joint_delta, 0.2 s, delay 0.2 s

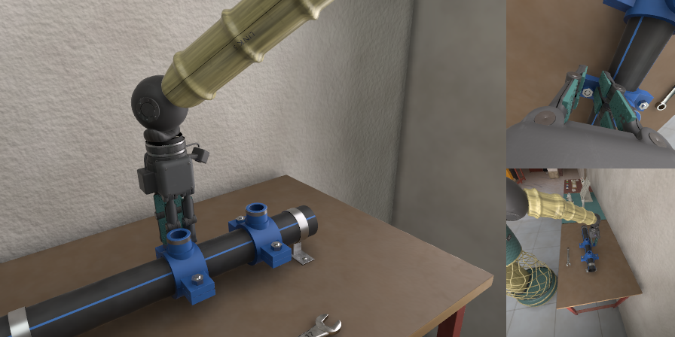R joints 120 8 38 82 135 55 132, 838 4 97, 0 0 -100, -100 -5 0, 24. Torso joints 600. Camera 250 182 453, 80 -46 -37, -51 -86 -4

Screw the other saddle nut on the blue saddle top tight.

R465528564483430546246500
